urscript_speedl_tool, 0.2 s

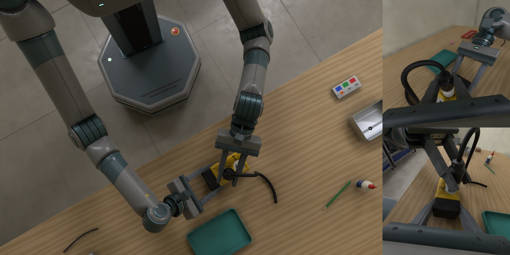R 71 1015 -48, 67 63 40, 51 0 -86, 70. L 109 944 -52, -18 55 -81, -98 0 21, 39. Camera 1841, 0 99 12, 100 0 0

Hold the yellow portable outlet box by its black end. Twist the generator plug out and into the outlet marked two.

speedl(in_tool([0.000, 0.000, 0.000, 0.00, 0.00, 0.00]), a=5) # right
rq_move(136) # right
speedl(in_tool([-0.006, 0.000, 0.004, 0.00, 0.00, 0.00]), a=5) # left
rq_move(197) # left
